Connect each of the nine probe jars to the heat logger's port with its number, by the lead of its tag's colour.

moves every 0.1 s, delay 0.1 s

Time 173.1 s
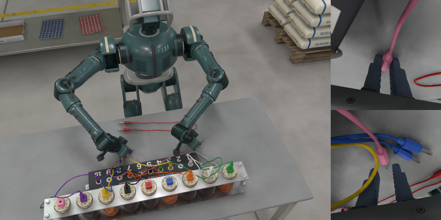C549 R454803446533587537426500567022e387733479 L534806459540586531440499580013e557734497

R497510497
R496504495
R495502494
R495501494
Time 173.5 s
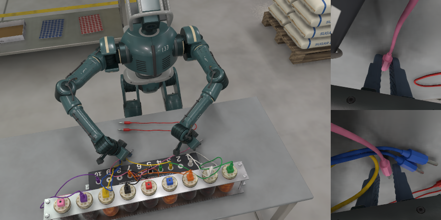C549 R453806445533587537426500567022e388733479 L534806459540586530440500580013e557734497

hold
hold
hold
hold
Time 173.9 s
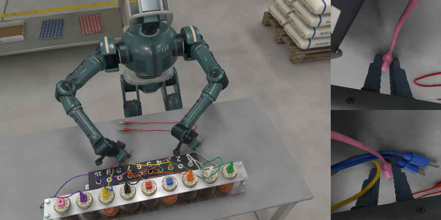C549 R451806443533587537426500567022e388734478 L534806459540586530440500580013e557734497

hold
R499500499500500500478
R498500498
R498500498
